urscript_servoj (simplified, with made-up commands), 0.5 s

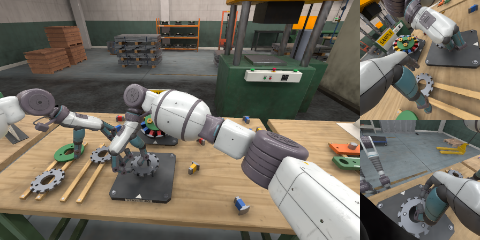R joints 104 2 -74 70 105 -98 -53, 637 195 61, -17 -30 -94, -64 76 -12, 12, tips 24 34 135, 27 77 137, 9 56 78. L joints 106 72 -78 101 101 -55 -26, 720 371 77, 0 0 -100, -64 76 0, 119, tips 22 14 152, 30 -130 154, 6 -130 154. Torso joints 397. Base. Head 4 32. Camera 238 6 519, 85 6 -53, 7 -100 0
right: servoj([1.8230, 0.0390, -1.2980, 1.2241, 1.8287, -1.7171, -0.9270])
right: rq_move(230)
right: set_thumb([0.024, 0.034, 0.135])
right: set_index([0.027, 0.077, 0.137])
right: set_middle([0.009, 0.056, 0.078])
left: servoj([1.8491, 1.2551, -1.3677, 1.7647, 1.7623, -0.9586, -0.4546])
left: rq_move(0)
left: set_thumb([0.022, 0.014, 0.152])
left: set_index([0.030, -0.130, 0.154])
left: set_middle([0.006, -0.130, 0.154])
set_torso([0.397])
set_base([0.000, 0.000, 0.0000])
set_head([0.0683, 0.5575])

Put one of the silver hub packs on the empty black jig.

right: servoj([1.8091, 0.0389, -1.3040, 1.2206, 1.8139, -1.7083, -0.9354])
right: rq_move(255)
right: set_thumb([0.027, 0.054, 0.123])
right: set_index([0.031, 0.056, 0.125])
left: servoj([1.8492, 1.2556, -1.3677, 1.7657, 1.7621, -0.9585, -0.4540])
set_base([0.000, 0.000, 0.0001])
